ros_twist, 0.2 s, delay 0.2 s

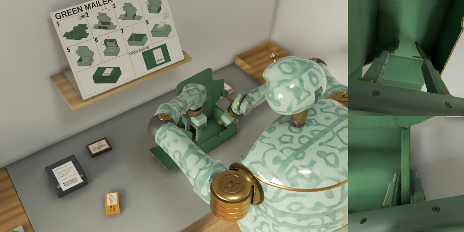R 538 -205 783, 51 -1 -86, 18 -98 12, 14. L 523 -20 841, 1 1 -100, -100 5 -1, 59. Base. Camera -270 685 1982, 56 -43 -70, -62 -78 -2

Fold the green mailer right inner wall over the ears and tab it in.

right_twist: {linear: {x: 0.002, y: 0.001, z: -0.004}, angular: {x: 0.04, y: -0.01, z: -0.01}}
right_gripper: {position: 0.024}
left_twist: {linear: {x: 0.000, y: 0.000, z: 0.000}, angular: {x: 0.00, y: 0.00, z: 0.00}}
left_gripper: {position: 0.060}
cmd_vel: {linear: {x: 0.000, y: 0.000}, angular: {z: 0.00}}
